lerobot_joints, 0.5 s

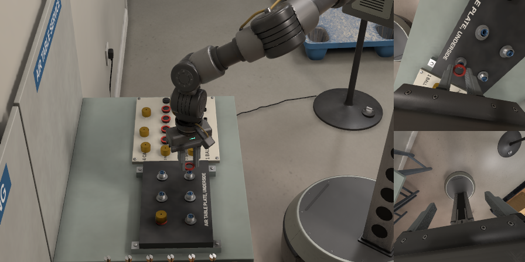R joints 122 10 -84 137 -73 29 -137, 309 -65 1236, 0 0 -100, 0 -100 0, 110. L joints 65 93 -101 75 -55 10 -136, 244 753 933, 0 0 -100, 52 85 0, 28. Torso joints 869. Camera -546 1775 2088, 47 -62 -63, -80 -60 1
{"right_j1.pos": 122.1, "right_j2.pos": 10.0, "right_j3.pos": -84.2, "right_j4.pos": 136.7, "right_j5.pos": -72.7, "right_j6.pos": 29.2, "right_j7.pos": -136.9, "right_grip.pos": 100, "left_j1.pos": 65.1, "left_j2.pos": 92.9, "left_j3.pos": -101.4, "left_j4.pos": 74.9, "left_j5.pos": -54.9, "left_j6.pos": 10.2, "left_j7.pos": -136.5, "left_grip.pos": 25, "t1.pos": 868.6}

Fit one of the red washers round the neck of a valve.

{"right_j1.pos": 122.1, "right_j2.pos": 10.0, "right_j3.pos": -84.2, "right_j4.pos": 136.7, "right_j5.pos": -72.7, "right_j6.pos": 29.2, "right_j7.pos": -136.9, "right_grip.pos": 100, "left_j1.pos": 64.2, "left_j2.pos": 92.8, "left_j3.pos": -102.3, "left_j4.pos": 73.8, "left_j5.pos": -53.4, "left_j6.pos": 11.0, "left_j7.pos": -137.0, "left_grip.pos": 23, "t1.pos": 868.6}
